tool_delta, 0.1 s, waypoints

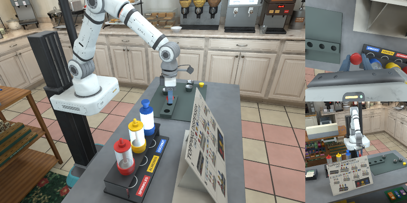R 55 477 763, 0 100 1, -4 1 -100, 34. Base. Camera 690, -3 54 84, 100 6 0

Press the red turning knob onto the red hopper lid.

R455584467500500506487 B500500500
